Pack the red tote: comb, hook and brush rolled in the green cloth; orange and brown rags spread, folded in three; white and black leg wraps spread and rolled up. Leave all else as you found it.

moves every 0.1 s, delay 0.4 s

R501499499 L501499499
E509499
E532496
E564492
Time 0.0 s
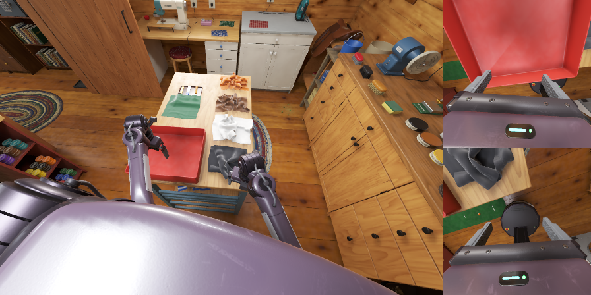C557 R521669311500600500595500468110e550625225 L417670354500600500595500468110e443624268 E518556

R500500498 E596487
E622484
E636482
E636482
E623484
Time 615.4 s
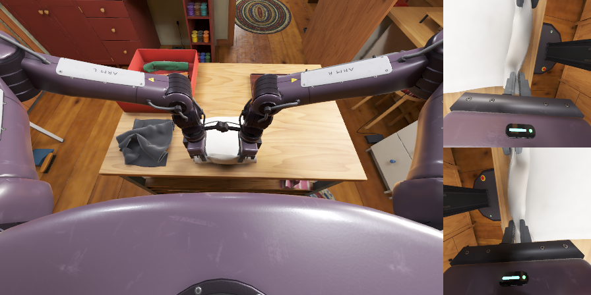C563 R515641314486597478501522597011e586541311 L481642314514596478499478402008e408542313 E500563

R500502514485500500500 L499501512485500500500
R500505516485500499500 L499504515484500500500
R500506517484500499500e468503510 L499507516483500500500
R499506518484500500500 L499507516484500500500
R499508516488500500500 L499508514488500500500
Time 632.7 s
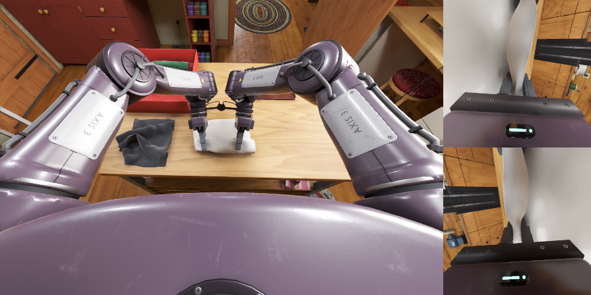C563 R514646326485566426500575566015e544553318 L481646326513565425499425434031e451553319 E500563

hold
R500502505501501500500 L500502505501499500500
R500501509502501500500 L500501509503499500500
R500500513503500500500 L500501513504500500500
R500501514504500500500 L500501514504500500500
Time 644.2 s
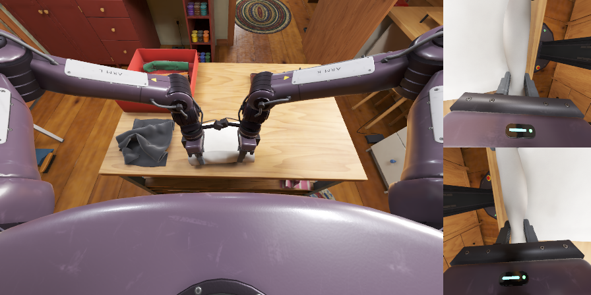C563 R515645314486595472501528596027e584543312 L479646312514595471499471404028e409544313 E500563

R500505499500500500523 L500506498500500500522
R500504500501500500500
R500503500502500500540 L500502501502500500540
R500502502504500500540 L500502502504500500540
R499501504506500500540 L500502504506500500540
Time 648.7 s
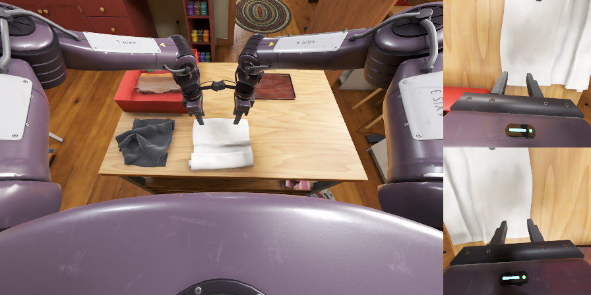C563 R513639359486599494501506600040e570540317 L477639358514599494500494400040e420539317 E500563

R500505504 L501504505
R501511508 L503510511
R502516511 L505516516
R502517513 L505518518
R502515510 L504515514
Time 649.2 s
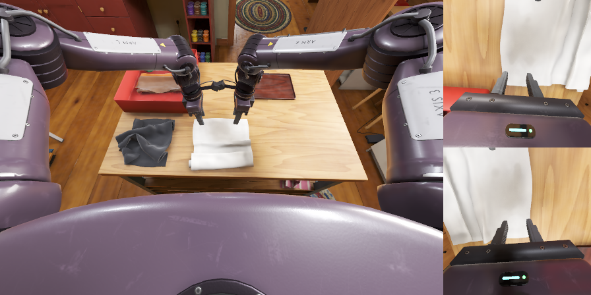C563 R513640359486599494501506600040e569540317 L477640359514599494499494400040e421539317 E500563

R501512505 L502512506
R500510502 L500510502
R500509501 L500510501
R500509502 L500510502
R500510503 L500509503
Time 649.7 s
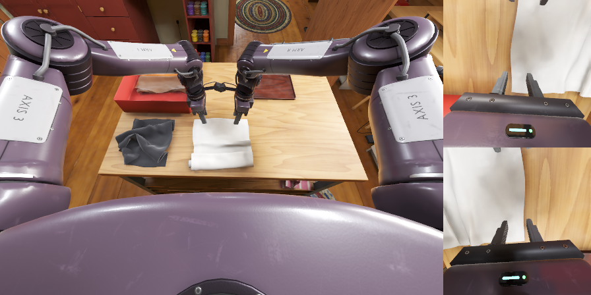C563 R514647363486599494501506600040e565545317 L479647364514599494499494400040e428545318 E500563

R500509502 L500508502
hold
R500502502500500500494 L500503502500500500494
hold
R500503503500500500493 L500503503500500500493
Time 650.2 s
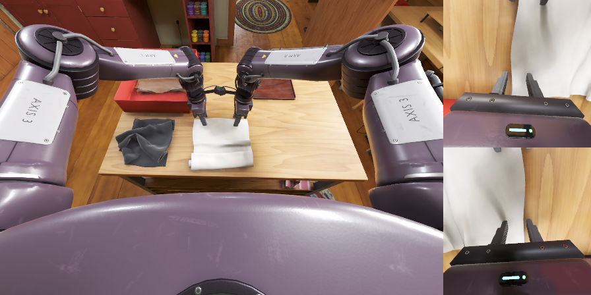C563 R514651363486599494501506600040e565548318 L479651365514599494499494400040e429547319 E500563

hold
R500503504500500500493 L500503503
L500503504500500500493
R500503504500500499493
L500504504500500500493
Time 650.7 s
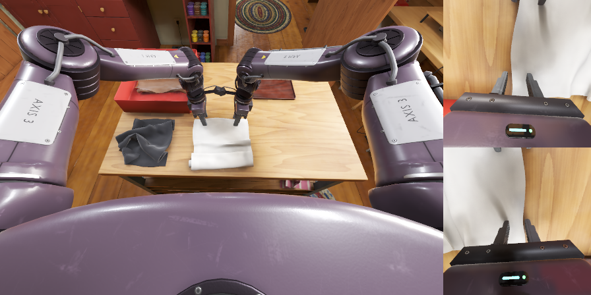C563 R514651364486599494501506600033e565548318 L479651365514599494499494400033e429548319 E500563

R500503503500500500493
R500503504 L500503504500500501493
R500503504500500500495
L500504504500500500495
R500503504500500500497
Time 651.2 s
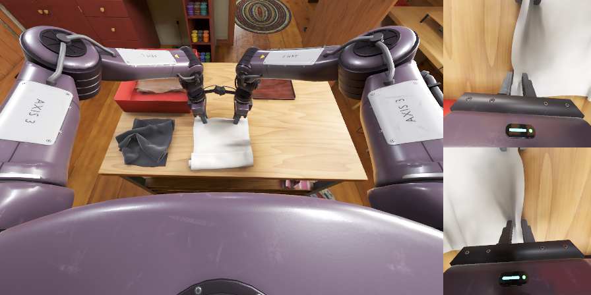C563 R514651365486599495501506600012e564548319 L479651366514599494499494400020e430548319 E500563

L499504504500500500497
hold
L500504503500500500497
hold
R500503503500500500504
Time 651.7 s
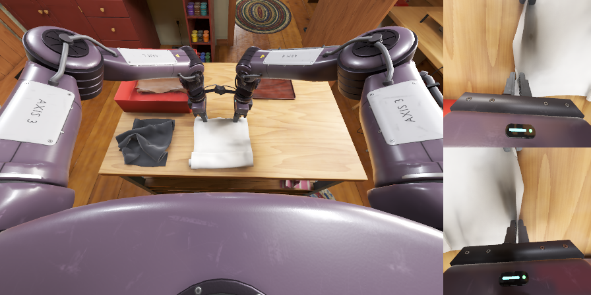C563 R514650365486599495500505600004e563548319 L479651367514599494499494400004e431548320 E500563

hold
hold
L499504502500500501504
hold
hold
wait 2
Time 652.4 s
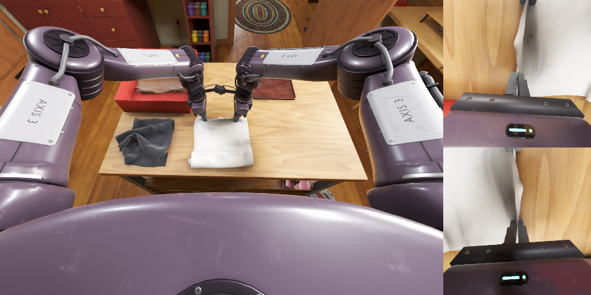C563 R513650365486599495500505600004e563548319 L479651367514599494499494400003e431548320 E500563

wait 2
R501498510504500500500 L500498510504500500500
R501492518508500500500e513483498 L500492517509500500500
R500489521510501500500e513482497 L499489519511500500500
R500488518510501499500e513485497 L499488516510500500500
R500484506508500499500 L500485505508500500500
R501480495506500500500 L500480495506500500500
R501480488505500500500 L501479488505500500500
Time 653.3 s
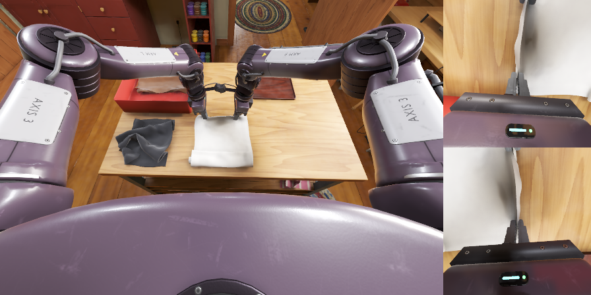C563 R514648369486599503500497600004e565545318 L479648371514599503499503400003e428546318 E500563

R501479488505500500500 L501479487504500501500
R500479488504500500500 L500480488504500501500
R500480488504500500500 L500481489504500500500e482480489
R501484487504500500500e518482489 L500484487504500500500
R500487485504500500500 L500487485504500500500
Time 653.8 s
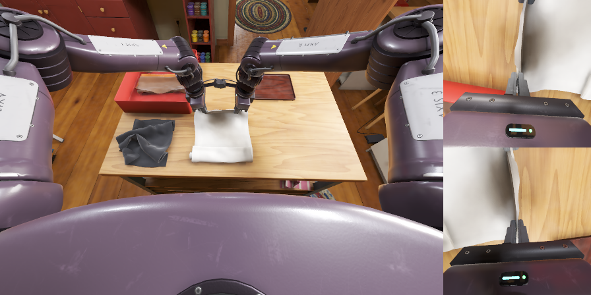C563 R514638369486598516501484599004e574538315 L480638369514598516499516401003e419538316 E500563

R500487485504500500500 L500487484504500500500
R501488484504500500500 L500488484504500500500
R501488484505500500500 L501488485504500500500
R501488484505500499500 L501488484504500501500
R500488485504500499500 L500488484504500501500
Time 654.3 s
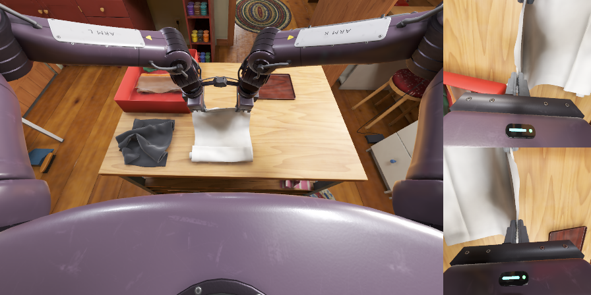C563 R514627360486596524501476597004e582530311 L479627361514596524499525403003e411531311 E500563

R500489484504500500500 L500489484504500500500
R500493481504500500500e510488490 L500493481504500500500e490489490
R501497478504500500500 L500497477504500500500e492490491
R501499476504500500500 L501499476505500500500e494492493
R501499476505500500500 L501500476505500500500
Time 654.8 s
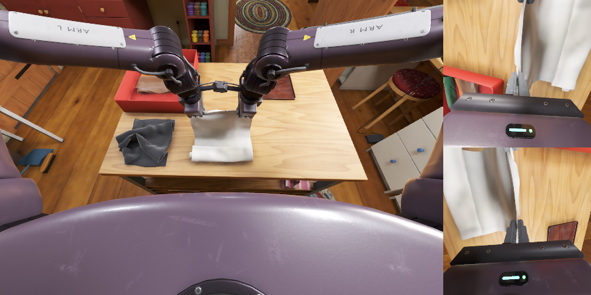C563 R514619351486593533501467594004e588526307 L480619351514594532499533406003e405527307 E500563

R500499476505500500500 L501499477504500500500
R500501476504500500500 L500500477504500500500
R501506478503500499500 L500505477504500501500
R500510479503500500500 L501511478503500501500
R501513479504500500500e487497506 L500513480503500500500e513497506
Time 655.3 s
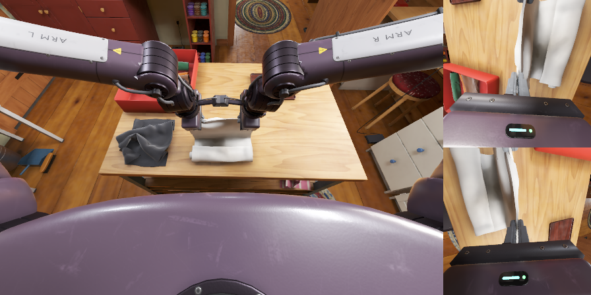C563 R514616336486590542501458591004e590523304 L480616337515590541499542409003e403524305 E500563

R501513479504500500500e482496508 L501513480504500500500
R500513479504500500500 L500513479504500500500
R501514480503500500500 L500514479503500500500
R501516484503500500500 L500516483503500500500
R501518488503500500500 L500519488
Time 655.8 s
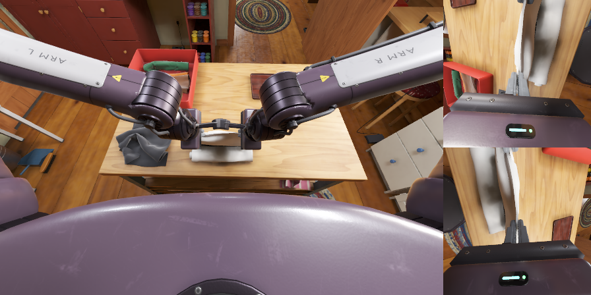C563 R514620325486587548501452588004e586524307 L480620325515587547499548412003e407524308 E500563

R501520489502500499500 L500520490502500500500
R501520490502500499500 L499520490502500500500e537508513
R502520491502501500500e462511512 L498520490502500501500e540511513
R503520492502501500500 L499520491502500501500e539515512
R502520494502500499500 L499520494502499500500
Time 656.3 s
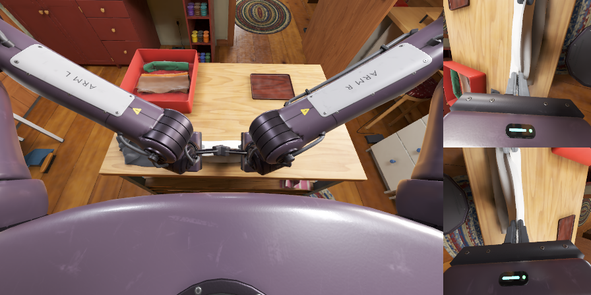C563 R514628314486584553501447585004e576529313 L480628315515584552499553415003e417530314 E500563

R502520497 L498521498
R502521500501500500500 L498521499501500500500
R502520500501500500500 L498520499
R502513501 L498513501
L498506503500500501500
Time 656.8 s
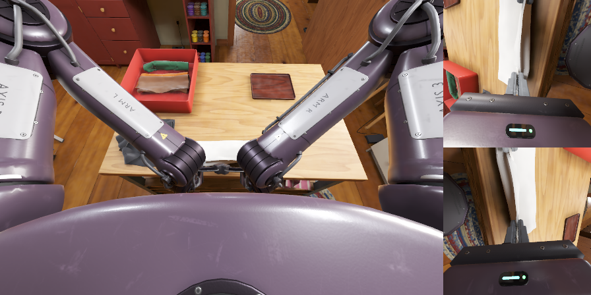C563 R515638308487582556501443582004e562537318 L480639309514582556500557418003e431538319 E500563

hold
hold
hold
hold
L497503505
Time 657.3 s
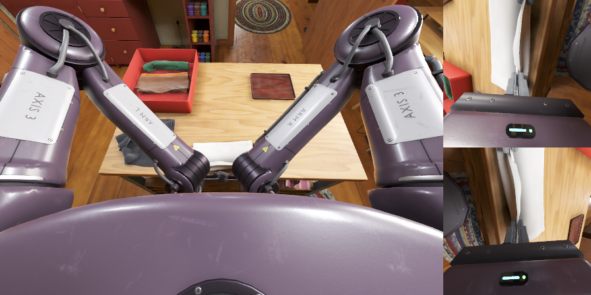C563 R514643307487581557501442582004e559542319 L481643307514581557499557418003e435542320 E500563

R503503505
hold
L497502504
hold
hold
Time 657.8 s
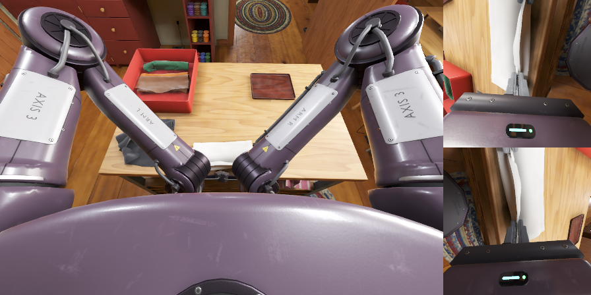C563 R515643307487581557501443582004e559541319 L480643308514581557499557418003e435542320 E500563

hold
R503502498495500500500 L497503500495500500500
R503501493490500500500 L498502494490500500500
R502501490488500500500 L499501490488500500500
R501501489488500500500 L499501490488500500500e487489496
R501500488488500500500 L499500490488500500500e488490496
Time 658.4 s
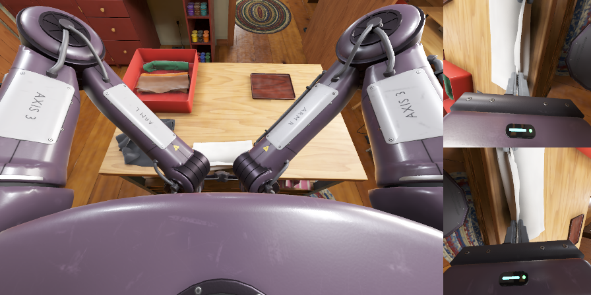C563 R515643307487582556501443582004e561540319 L480643307514582556499557418003e432541319 E500563

R501500488488500500500 L499500489487501500500
R500501487487500500500 L499501488487501500500
R500502485486500500500e510494496 L499502487486500500500
R500502483486500500500 L500502486486500500500
R501501484487500500500 L500501487487500500500
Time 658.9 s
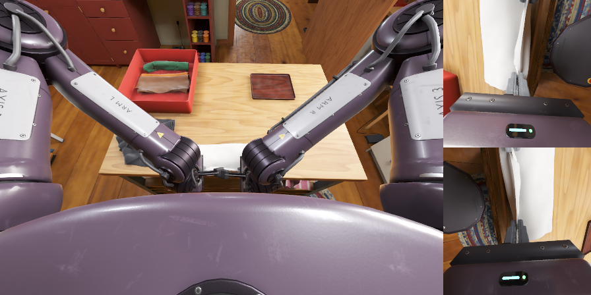C563 R515643300486592538501462592004e573537316 L480643301514592537500538407003e420536316 E500563

R501501491492500500500 L500501492492500500500
R501501498497500500500
R500502501
hold
hold
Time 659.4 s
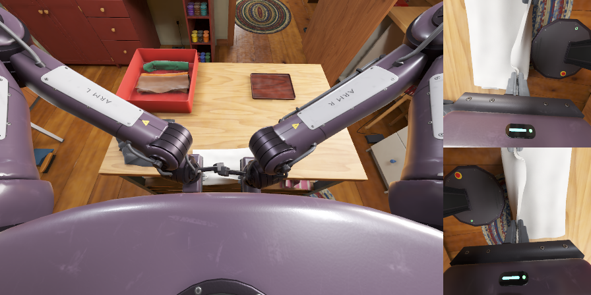C563 R515642291486598515501485599004e580536313 L480642293514598515499515401003e413536314 E500563

R501501502499500500500
R501496506500500500500 L499497505
R501488513503500500500 L499488511502500500500
R501482518504500500500 L499481515504500500500
R500480520504500500500 L499479516505500501500e503478496
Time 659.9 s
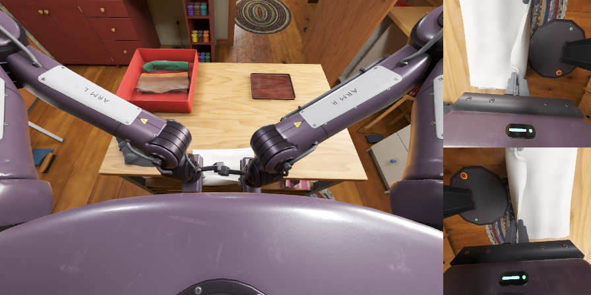C563 R515642290486598514501486599004e580536313 L480642293514598514499514401003e413536314 E500563

R500479520504500500500 L500480517504500501500e504477495
R501480520504500499500 L500480517504500500500
R501481522504500500500 L500481520504500500500
R500483525504500500500e505483491 L499484524504500500500
R500485527503500500500e503484491 L500486527503500500500
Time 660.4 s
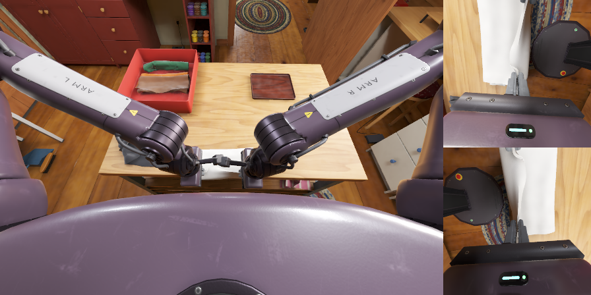C563 R515633298486597520501480598004e584528309 L480633299514597520499520402003e411528311 E500563

R500486528503500500500 L500486528503500500500
R500486528503500500500 L500485528503500501500
R501485528503500499500 L500485528503500501500
R500490529503500500500 L500490529502500500500
R500498530 L499498530e498495496
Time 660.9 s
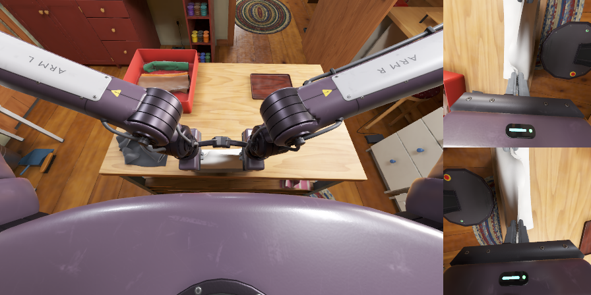C563 R515623311486595527501473596004e589522305 L480623311515595527499527404003e406522306 E500563

R500503531 L499503531
R500504532e497498500 L500505532
R500505531 L500505531
R500505531 L500505531
R500508530 L500508530
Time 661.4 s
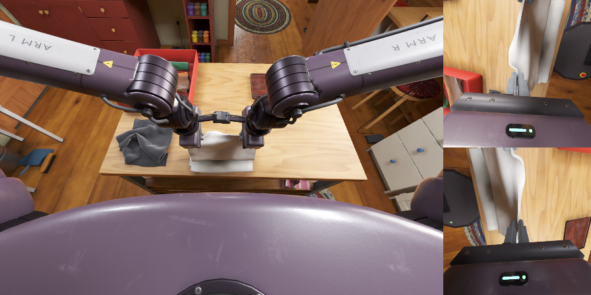C563 R515618326486594531501469595004e591521303 L480618327515594530499530405003e404521305 E500563

R500514529499500500500 L500515529
R500519528 L500519528499500500500e507505506
R501521527499500499500 L500520527e508505506
R501521527499500500500 L500520527499500500500e507507506
R500520527499500500500 L499521527498500500500e509509507
